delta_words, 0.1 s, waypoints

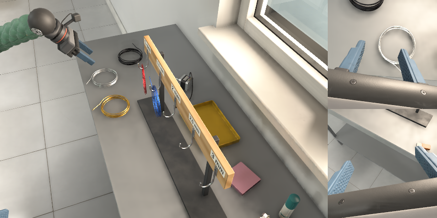R -256 533 220, 47 62 63, 87 -17 -47, 110. L -282 671 934, 59 79 17, 27 0 -96, 60. Base. Camera 755, 0 72 70, 100 0 0

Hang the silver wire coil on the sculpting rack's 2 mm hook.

R right 0 L left 1 down 3 away 6 tipaway 0 B499500500
